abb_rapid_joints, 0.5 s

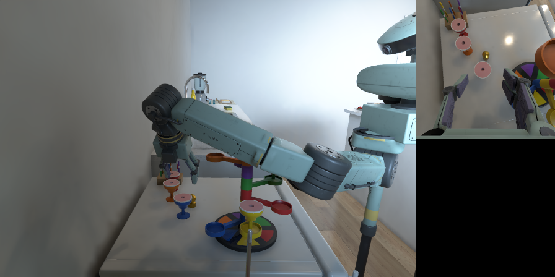R joints -46 100 72 62 58 105 74, 802 41 1012, -10 -49 -87, -98 20 0, 70. Torso joints 603. Base. Camera 732 730 1292, -1 -97 -25, -100 1 0
MoveAbsJ [-45.9,100.3,71.8,61.7,58.3,105.1,74.3], vmax, fine, tool0;
g_MoveTo 69.9;
Set_torso [603.0];
Set_base [0.0,0.0,0.0];

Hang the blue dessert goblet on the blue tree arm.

MoveAbsJ [-44.2,96.4,73.9,66.6,60.3,100.8,73.9], vmax, fine, tool0;
Set_base [0.0,0.1,0.0];
